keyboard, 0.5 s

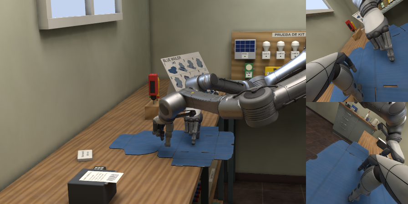R 165 544 1781, 3 100 -2, -30 -1 -95, 52, tips 11 6 137, 14 103 136, 6 47 81, -11 44 71. L 30 532 1694, -5 99 16, 29 17 -94, 24, tips 15 -23 122, 17 -79 124, 7 -47 80, -11 -43 71. Base. Camera 566, -1 21 98, 100 3 0

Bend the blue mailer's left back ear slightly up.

R> a16 f9 w16 e14 z21 thumb -1 -12 -4 index 1 3 -1
